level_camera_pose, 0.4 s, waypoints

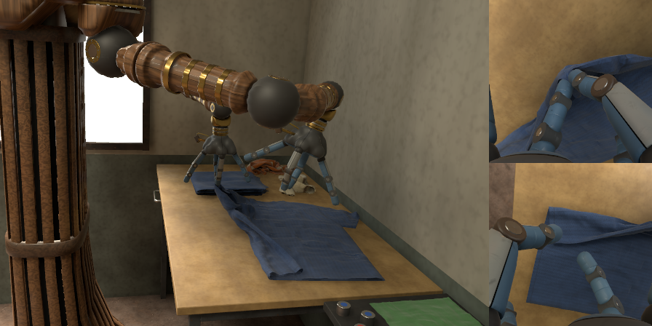R 155 405 1289, -34 94 -7, 35 19 92, 35, tips 0 -28 179, 146 0 157, 0 27 179, -146 0 157. L -69 536 1710, 0 100 0, -22 0 97, 0, tips 0 10 182, 121 0 175, 0 -8 183, -121 0 175. Base. Camera 1484, 2 26 97, 100 -7 0
R539601572466594493535519592035t500500500i500500500m500500500r500500500 L483634678500600500478500597000t500500500i500500500m500500500r500500500 B500500500

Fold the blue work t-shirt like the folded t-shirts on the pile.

L475643677500600500478500597000t500462472m500555456
